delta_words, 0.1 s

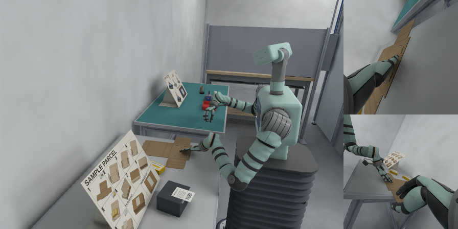R 270 672 1522, -7 87 -49, -77 -36 -52, 20, tips 13 23 105, 18 55 105, 3 55 106. L 146 807 1240, -14 99 -7, 79 7 -61, 28, tips 47 -87 63, 23 -123 79, 4 -132 82. Base. Camera 787, 1 38 92, 100 -2 0

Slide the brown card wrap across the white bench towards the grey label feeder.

R left 17 down 4 near 17 tipaway 1 ccw 5 tipleft 3 close 1t500500500m500500500 L right 21 down 3 near 23 tipnear 1 cw 1 tipright 1 close 15i501503502m500506507 B500500500
